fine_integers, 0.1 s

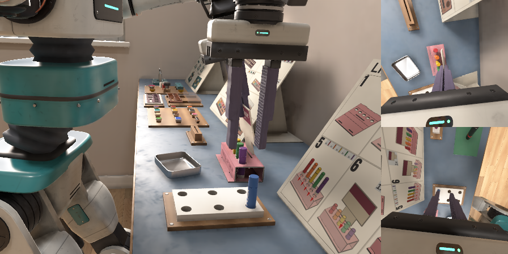R 417 -251 147, 0 0 -100, -99 -13 0, 32. L 441 -20 138, 26 4 -97, 96 14 26, 2. Base. Camera 347 -691 293, -3 96 -29, 100 4 4
41723,-25085,14735,-23659,20657,34,3169,44066,-2038,13776,19354,22325,2929,164,0,0,0

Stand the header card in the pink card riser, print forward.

41718,-25090,14740,-23659,20658,33,3169,43675,-2057,13297,19371,22313,2924,0,5,2,0
